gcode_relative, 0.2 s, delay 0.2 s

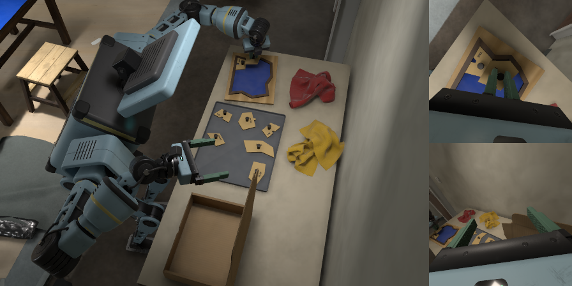R 456 -271 1210, 89 41 -21, 42 -90 4, 110. L 520 518 869, -10 28 -95, 95 31 0, 15. Base. Camera 559 -896 2180, -10 57 -82, 99 12 -3

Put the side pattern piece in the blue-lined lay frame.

T2 G91 G1 X0.0 Y0.0 Z0.0 A0.0 B0.0 C0.0 S12.8
